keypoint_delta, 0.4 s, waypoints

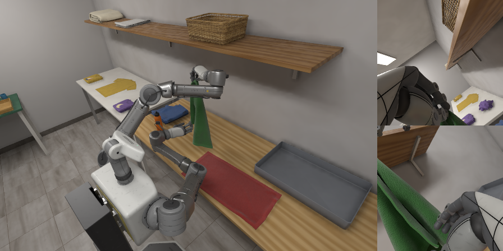R -90 795 1125, 45 20 87, 89 -18 -42, 37, tips 14 25 134, 25 76 135, 6 79 135, -11 78 132. L 1 505 1170, -37 75 55, 42 67 -62, 0, tips 19 -50 132, 27 -61 136, 6 -61 135, -11 -54 132. Base. Camera 1131, -5 58 81, 100 9 0

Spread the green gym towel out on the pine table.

R515510536523497494518494484t500499500i500501500m500498500r500500500 L500500500500499500500499500t502476487i495519492m500510495r500500500 B500500500
